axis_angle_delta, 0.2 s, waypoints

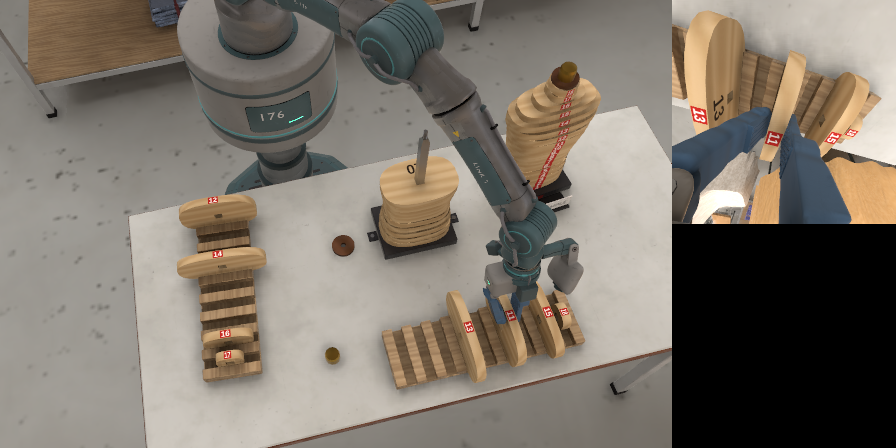R 729 321 103, 25 -2 -97, 6 100 0, 17. Base. Camera 1059 -86 1283, -47 10 -88, 29 96 -5

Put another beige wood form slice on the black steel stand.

position: 0.0 0.0 1.6; rotation: -0.30 -0.95 0.10 0.2; gripper: 0.0
base: 0.0 0.0 0.0
